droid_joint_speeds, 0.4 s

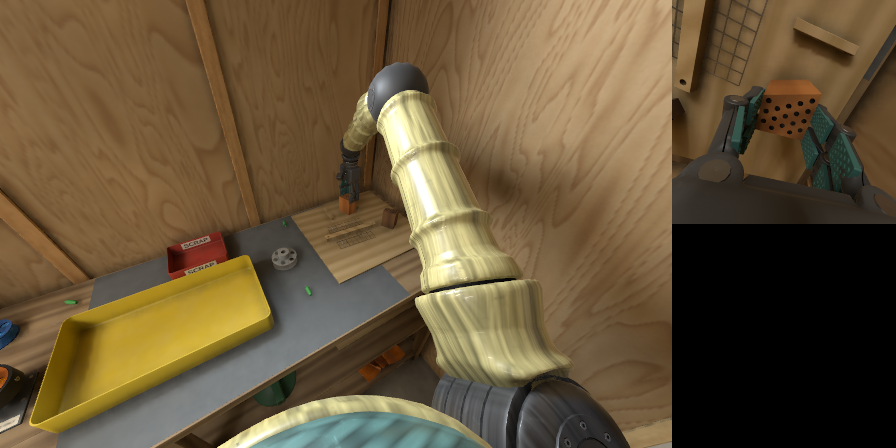R joints 120 22 -10 63 -2 -54 65, 883 -582 96, 0 -1 -100, 100 5 0, 54. Torso joints 684. Base. Head -31 39. Camera 124 -46 684, 66 -40 -63, -52 -85 0

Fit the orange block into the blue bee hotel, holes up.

[0.02, 0.00, -0.01, 0.01, 0.00, -0.01, 0.00, 0.56, 0.000, 0.000, 0.000, 0.000, 0.00, 0.00]
